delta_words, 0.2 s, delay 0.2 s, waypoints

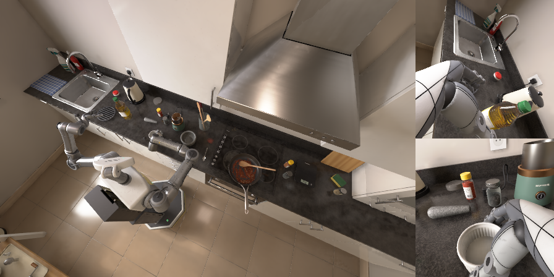R -476 1303 702, -55 74 39, 58 0 82, 81, tips 10 0 134, 26 97 136, 8 98 136, -11 96 131. L -858 1039 759, 56 37 74, 83 -32 -46, 104, tips 9 10 133, 25 -112 135, 6 -113 135, -11 -113 131. Base. Camera 1338, 2 89 46, 100 -2 0

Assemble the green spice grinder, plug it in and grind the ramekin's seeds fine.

R right 0 tipaway 0 open 2t500499500i501502500m500501500r500501500 L right 0 tipaway 0 B500501500
